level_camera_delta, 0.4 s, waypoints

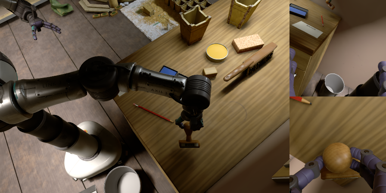R 82 526 157, 0 99 -16, 100 -1 -4, 23, tips 0 -18 96, 8 17 97, -8 16 97. L -445 473 544, 68 19 -70, -63 -33 -70, 83, tips 0 50 96, 8 -49 97, -8 -49 97. Camera 628, -9 89 45, 99 10 0

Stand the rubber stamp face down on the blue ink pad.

R498490505519527497485t500518492i500485494m500486494
